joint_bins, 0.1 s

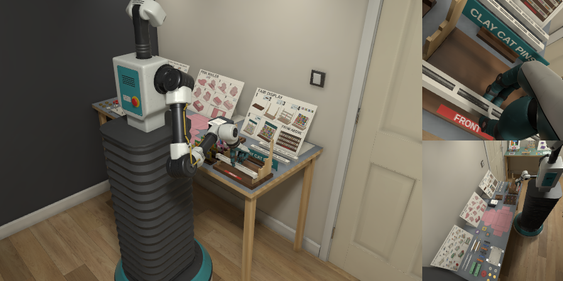R joints -30 23 131 9 -70 22, 271 -294 879, -12 2 -99, 99 -10 -12, 17, tips 16 30 124, 24 62 126, 6 62 125, -10 43 56, -22 42 51. Torso joints 445. Base. Camera -944 -1170 1798, 67 57 -47, 65 -76 0

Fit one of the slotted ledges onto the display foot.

129 127 127 127 126 128 6 128 128 128 128 128 128 128 128 128 128 128 128 128 128 128 128 128 128 128
